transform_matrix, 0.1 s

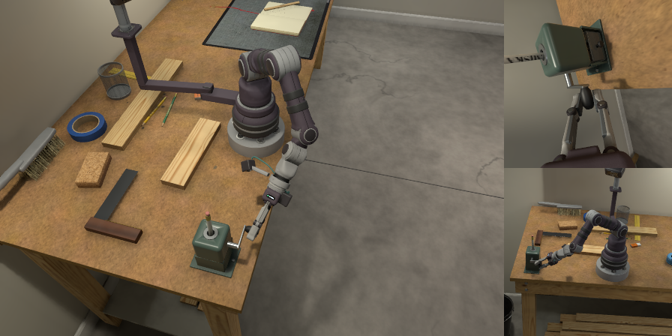R 357 96 985, 68 -28 -68, -70 0 -71, 17. Camera 714 209 1646, -61 -19 -77, -28 96 -2
matrix: -0.196 -0.702 0.684 0.357 -0.961 -0.001 -0.276 0.096 0.194 -0.712 -0.675 0.985; gripper: 0.017

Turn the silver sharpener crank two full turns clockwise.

matrix: -0.193 -0.707 0.680 0.371 -0.961 -0.002 -0.275 0.097 0.196 -0.707 -0.680 0.947; gripper: 0.015
